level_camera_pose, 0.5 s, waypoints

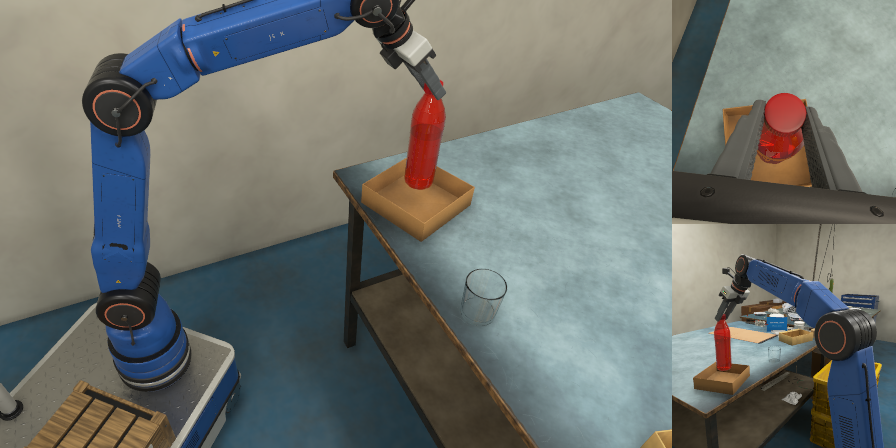R 212 524 1005, 54 79 28, 47 0 -88, 38. Camera 856, 1 68 74, 100 -1 0
R553631501554579528547500412038

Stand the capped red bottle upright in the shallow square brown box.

R553648501554579529547500412028
